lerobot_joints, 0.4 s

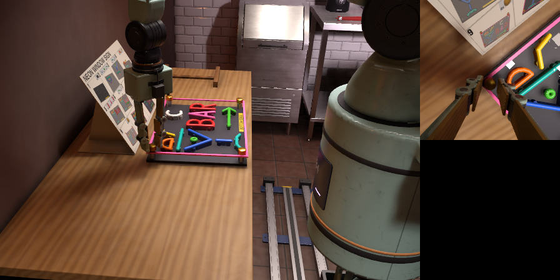R joints 30 56 119 -2 4 17, 593 -324 69, 0 -1 -100, -72 -70 0, 35. Torso joints 319. Base. Camera 330 779 694, 6 -87 -48, -100 -8 2
{"j1.pos": 29.9, "j2.pos": 56.1, "j3.pos": 119.2, "j4.pos": -1.6, "j5.pos": 4.4, "j6.pos": 17.4, "grip.pos": 20, "t1.pos": 318.9, "forward.pos": 0.0, "left.pos": 0.0, "turn_left.pos": 0.0}

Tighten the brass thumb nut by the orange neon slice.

{"j1.pos": 29.9, "j2.pos": 56.1, "j3.pos": 118.9, "j4.pos": -1.8, "j5.pos": 4.8, "j6.pos": -20.0, "grip.pos": 20, "t1.pos": 318.9, "forward.pos": 0.0, "left.pos": 0.0, "turn_left.pos": 0.0}
